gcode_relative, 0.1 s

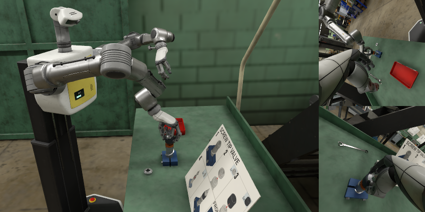R 566 16 128, 0 0 -100, 100 4 0, 35, tips 14 25 134, 25 77 136, 6 75 135, -11 45 62. L 449 349 336, 44 12 -89, -3 99 12, 51, tips 13 -17 134, 25 -85 136, 6 -84 135, -11 -44 71. Base. Camera 915 -1043 784, -32 86 -40, 94 34 -2

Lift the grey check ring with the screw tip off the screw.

T1 G91 G1 X0.1 Y0.1 Z1.3 A-0.1 B0.0 C6.0 S20.3
T2 G91 G1 X0.0 Y0.0 Z0.0 A0.0 B0.0 C0.0 S51.2
